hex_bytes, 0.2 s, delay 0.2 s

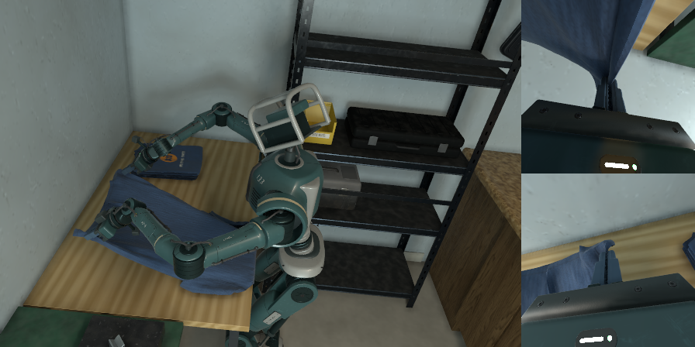R -466 1017 1466, -76 65 5, 6 0 100, 2. L -483 1016 1071, -77 64 3, -4 0 -100, 3. Base. Camera 2025, 5 55 83, 100 -9 0

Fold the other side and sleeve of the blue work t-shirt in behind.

83180180E800812801FEB7CB7FD814800800800F8C800800800
